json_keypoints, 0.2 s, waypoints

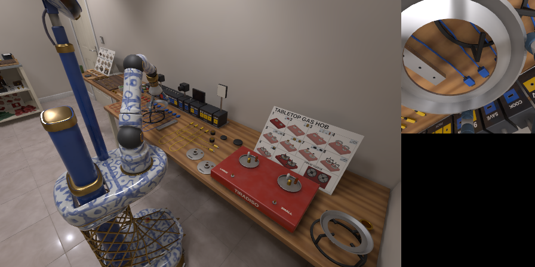R 411 435 133, 14 9 -99, 84 51 17, 142, tips 0 -105 130, 65 36 148, -65 36 148. Base. Camera -128 -762 731, 51 66 -56, 79 -61 1
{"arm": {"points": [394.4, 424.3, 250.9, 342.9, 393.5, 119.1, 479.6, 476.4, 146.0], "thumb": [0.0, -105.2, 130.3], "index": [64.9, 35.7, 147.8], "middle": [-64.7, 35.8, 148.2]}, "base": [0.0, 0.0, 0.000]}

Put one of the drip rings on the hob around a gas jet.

{"arm": {"points": [405.4, 377.8, 256.0, 356.2, 345.8, 124.8, 488.4, 429.0, 150.4], "thumb": [0.0, -103.6, 131.2], "index": [55.0, 31.0, 150.0], "middle": [-53.8, 31.2, 150.9]}}
